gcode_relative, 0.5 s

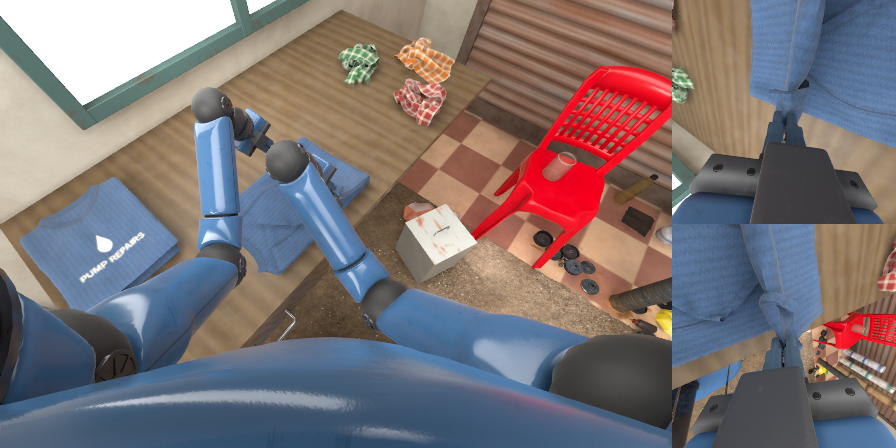R 519 41 934, 37 -29 -88, 70 -53 47, 8. L 649 208 934, 37 -28 -88, -70 54 -47, 8. Base. Camera 93 4 1539, 47 2 -88, 4 -100 0

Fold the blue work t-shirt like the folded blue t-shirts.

T1 G91 G1 X0.0 Y0.0 Z0.0 A0.0 B0.0 C0.0 S7.5
T2 G91 G1 X0.0 Y0.0 Z0.0 A0.0 B0.0 C0.0 S6.9
M100 (base) -74.6 48.0 0.1
